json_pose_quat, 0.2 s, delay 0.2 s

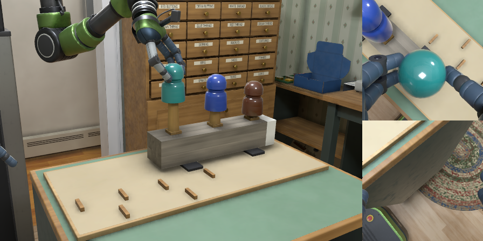R 515 -7 83, 39 43 -81, 80 -60 7, 126, tips 0 -75 146, 12 74 147, -12 74 147. L 491 412 243, 38 33 -86, 64 -77 -1, 44, tips 0 31 145, 12 -29 146, -12 -31 147. Base. Camera 1310 -26 433, -83 47 -32, 49 87 2
{"right": {"position": [0.515, -0.007, 0.083], "rotation": [0.105, -0.847, -0.436, -0.286], "gripper": 0.126, "thumb": [0.000, -0.075, 0.146], "index": [0.012, 0.074, 0.147], "middle": [-0.012, 0.074, 0.147]}, "left": {"position": [0.491, 0.412, 0.243], "rotation": [0.095, -0.909, -0.325, -0.244], "gripper": 0.044, "thumb": [0.000, 0.031, 0.145], "index": [0.012, -0.029, 0.146], "middle": [-0.012, -0.031, 0.147]}, "base": [0.000, 0.000, 0.000]}

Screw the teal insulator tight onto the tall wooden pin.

{"left": {"position": [0.492, 0.411, 0.245], "rotation": [0.063, -0.937, -0.226, -0.260], "gripper": 0.053, "thumb": [0.000, 0.036, 0.145], "index": [0.012, -0.034, 0.147], "middle": [-0.012, -0.036, 0.147]}}
